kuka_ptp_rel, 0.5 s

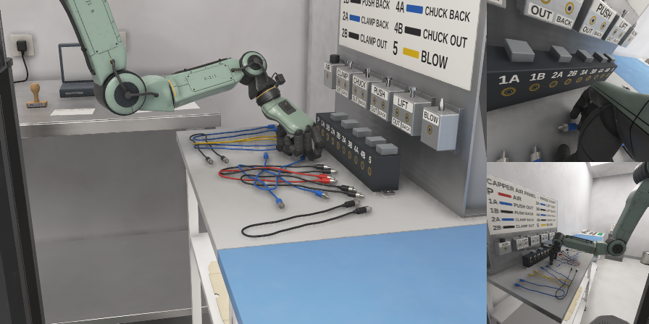R joints -19 9 90 -33 -81 76, 620 77 3, 13 9 -99, 59 -81 0, 32, tips 20 21 133, 21 92 133, 8 52 89, -13 48 80. Torso joints 744. Base. Camera 219 -1326 477, 17 93 -32, 98 -18 -1

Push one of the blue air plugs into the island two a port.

GRIP(36.1)
SET_thumb({thumb_x -0.4, thumb_y -0.9, thumb_z 1.0})
